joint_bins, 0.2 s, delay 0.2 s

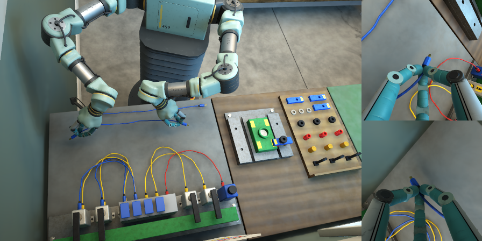R joints 100 35 -115 94 97 -101 -32, 606 -307 98, 32 -44 -84, -50 67 -54, 3, tips 0 -14 145, 8 -1 149, -6 -1 149. L joints 97 4 -109 89 141 -132 39, 479 81 99, 3 56 -83, 3 83 56, 2, tips 0 11 146, 8 -2 148, -7 -2 148. Torso joints 370. Base. Camera 979 19 1134, -44 6 -90, -13 98 13

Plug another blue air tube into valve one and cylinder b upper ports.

124 118 135 126 115 137 111 8 128 128 128 128 128 128 128 128 128 121 137 139 134 103 119 103 0 128 128 128 128 128 128 128 128 128 128 128 128 128
